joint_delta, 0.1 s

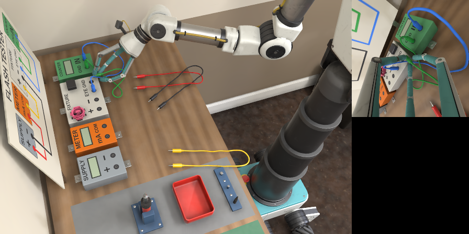R joints 1 4 21 96 24 -53 151, 585 -424 50, 75 2 -66, -66 -2 -75, 21, tips 0 -19 200, 14 6 199, -14 7 199. Torso joints 525. Base. Camera 617 389 981, -21 -51 -84, -95 31 5

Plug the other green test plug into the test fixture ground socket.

R499500499497500499499498t500501500i497501501m502500501 B500500500
